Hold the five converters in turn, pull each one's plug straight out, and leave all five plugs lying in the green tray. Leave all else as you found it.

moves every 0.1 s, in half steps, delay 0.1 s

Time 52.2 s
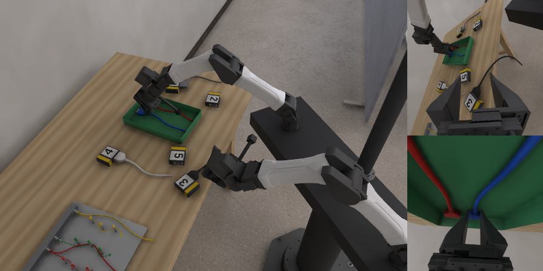C547 R428772536446579529459506409025 L505740452470554579583555493064

R510434499501500502500 L509486483499504496500
R512404507 L513490473498506492500
R526404538500496506500 L517490459498508488500
R541424575498494507500 L518486449500508487500
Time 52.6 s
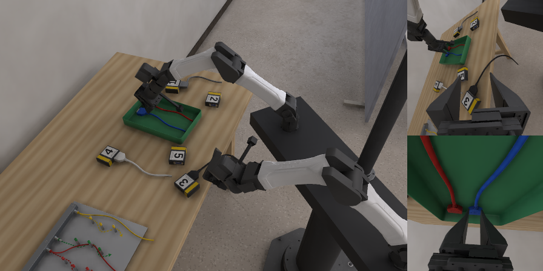C547 R431763536447580529460506409025 L507742448476558578586550490064

R554458611498492509500 L515488447500508487500
R560484622500488508500 L514494450500506487500
R571496617501482510500 L515504452502504485500
R580496605501478510537 L514516450503502482500
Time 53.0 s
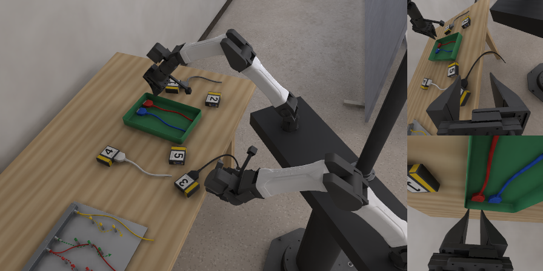C547 R441757557441577525466504406025 L511745438486561578591540485064

R587498595502478512500 L515522452503502482500
R585498589504480513500 L516530456501500481500
R582502580504484513500 L517534466501500481500
R573504568505488511500 L515534473501500483500
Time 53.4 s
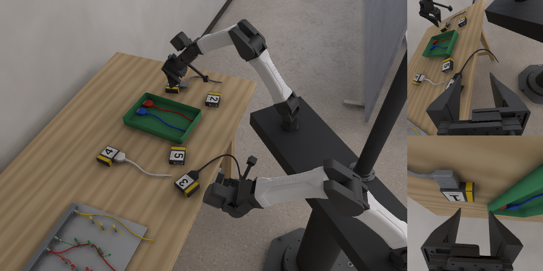C547 R458760575434573516478503402062 L512746430492562578594531485064

R557502550505494509500 L513530481500500487500
R537498533504496507500 L511524486501500489500
R518492518
hold
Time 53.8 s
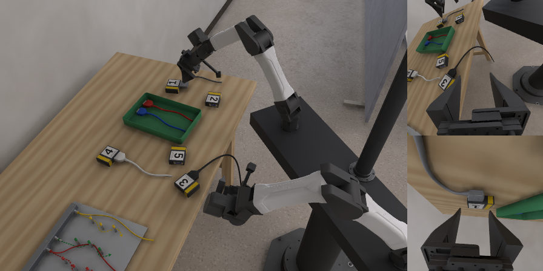C547 R468763584431571515482503402062 L514749427495562578595526486064

R501486504
hold
R498490501
R491500498502498501500
R485514498501496502500
R480528502
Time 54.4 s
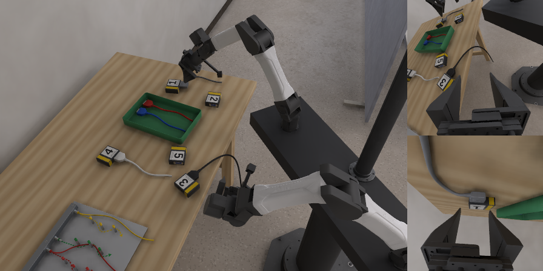C547 R468763584431571514483503402062 L514749427495562578595526486064

R471542502502496501500
R471546500
R475542499502498501500
R482530501
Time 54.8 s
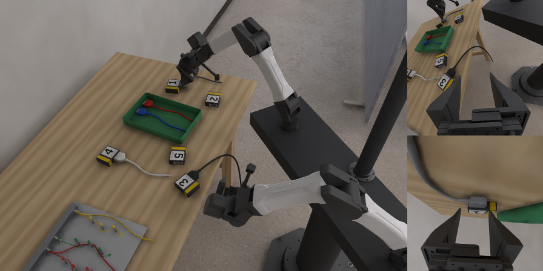C547 R464770584430570514485504401062 L514749427495562578595526486064

R486518502
R492512502
hold
hold
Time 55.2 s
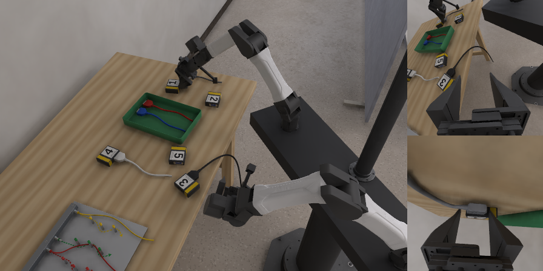C547 R462772584429569514485505401062 L514749427495562578595526486064

R494506502500500500460
R494508502500500500460
R496508501500500500460
R496506501500500500460
hold
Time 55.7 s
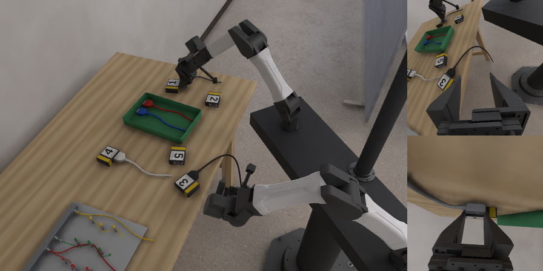C547 R462772584429569514485504401039 L514749427495562578595526486064

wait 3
R493474506503500503500 L505504496501500496511
R490440509506500507500 L505496496
R494406500 L508488498
R499376490506502507500 L508480498503498495500
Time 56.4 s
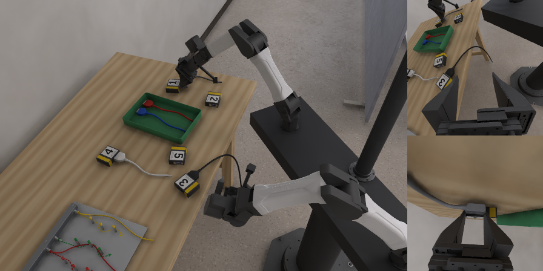C547 R464769583431571513485503401039 L515749427496562578596524485075

R504368457504506505500 L504476501503496497500
R509384418501508502500 L503474503504494499500
R516416380496508499500 L502470501504496499500
R522446366493508498500 L508466498505496496500
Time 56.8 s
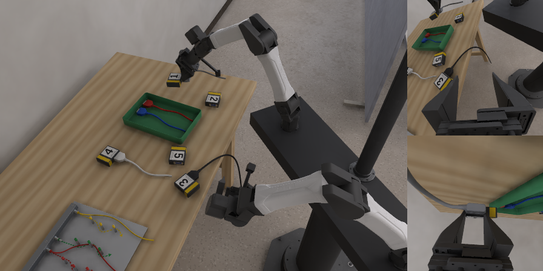C547 R467752569433573515480502402039 L516748427496562579597521488075

R530468364493508496500 L511458495506498492500
R537474368493508496500 L513448494510500491500
R540472371493508498500 L512438490510500491500
R539468371496508501500 L512432486510500493500
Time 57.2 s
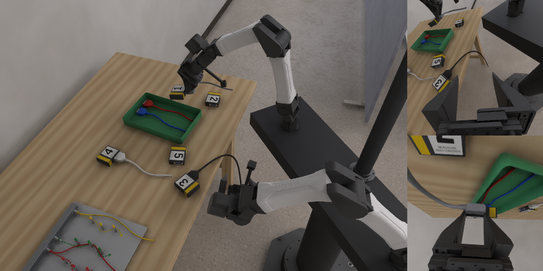C547 R475750542439579513475496403039 L518742426500559581599514490075

R539464373497506505500 L515428487512500492500
R544464374495504506500 L517426488514500490500
R550466374493504506500 L519428488513500488500
R555468377492502509500 L520430490513500488500
